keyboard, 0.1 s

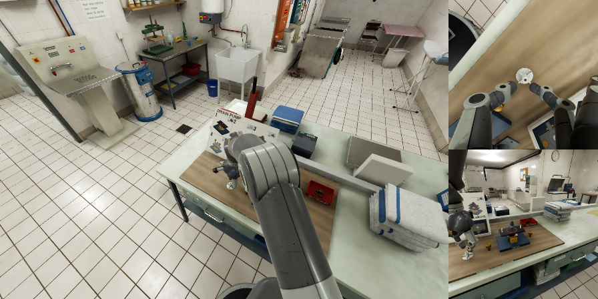R 42 798 528, -2 100 6, -22 -6 97, 23, tips 0 -24 175, 30 124 157, 0 22 178, -30 124 157. Camera 874, 0 72 69, 100 0 0

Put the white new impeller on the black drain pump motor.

> a1 f4 w3
